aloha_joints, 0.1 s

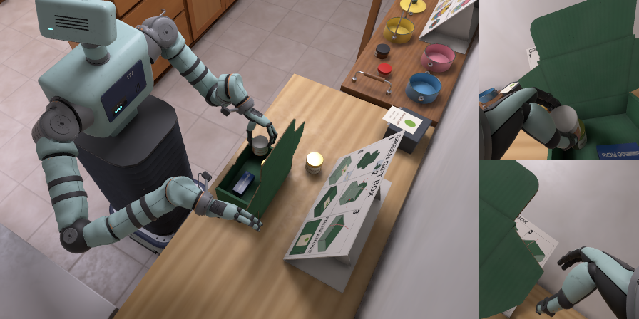R joints 57 52 -42 106 27 -66 93, 650 -164 195, 61 20 -76, 79 -7 61, 70, tips 12 -2 104, 18 81 105, 3 80 105. L joints 40 12 -10 121 51 -122 100, 534 108 146, 24 -44 -87, -93 -36 -7, 46, tips 13 -9 105, 18 -67 105, 3 -68 105. Torso joints 232. Base. Camera 877 -507 1130, -31 45 -84, 85 52 -4
[0.690, 0.218, -0.182, 2.110, 0.886, -2.131, 1.750, 0.57, 0.013, -0.009, 0.105, 0.018, -0.067, 0.105, 0.003, -0.068, 0.105, 0.996, 0.908, -0.725, 1.858, 0.478, -1.148, 1.624, 0.86, 0.012, -0.002, 0.104, 0.018, 0.081, 0.105, 0.003, 0.080, 0.105, 0.232, 0.000, 0.000, 0.000]

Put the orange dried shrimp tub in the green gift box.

[0.774, 0.219, -0.295, 2.007, 0.866, -2.026, 1.756, 0.39, 0.014, -0.022, 0.103, 0.017, -0.058, 0.104, 0.003, -0.063, 0.104, 0.996, 0.899, -0.726, 1.856, 0.465, -1.151, 1.630, 0.86, 0.012, -0.002, 0.104, 0.018, 0.080, 0.105, 0.003, 0.080, 0.105, 0.232, 0.000, 0.000, 0.000]
